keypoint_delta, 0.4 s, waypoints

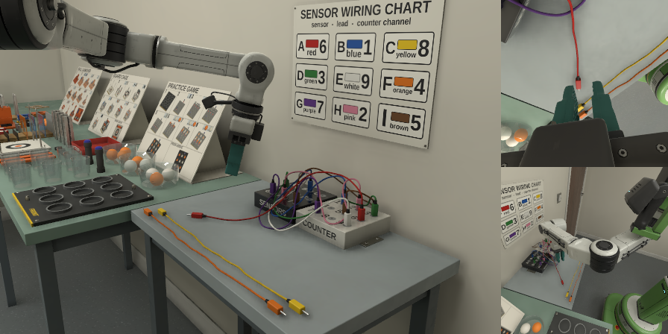R -41 282 958, -23 97 1, -6 0 -100, 21. Base. Camera 418, 0 28 96, 100 0 0

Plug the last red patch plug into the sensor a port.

R496576508397437531385437533 B500500500
